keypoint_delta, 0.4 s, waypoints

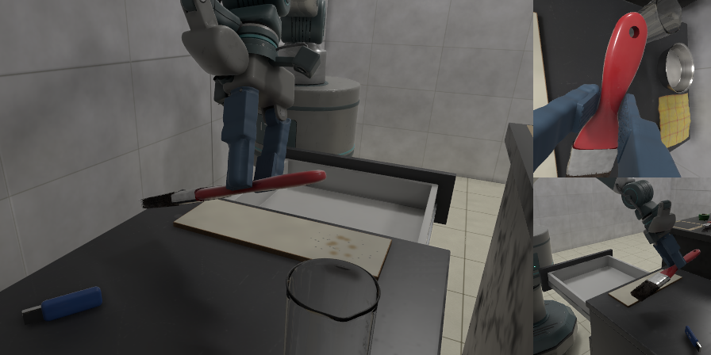R -21 163 416, -3 80 -60, -66 -46 -59, 27. Camera 293, 1 36 93, 100 -3 0

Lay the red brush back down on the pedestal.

R509563468456517544493534548
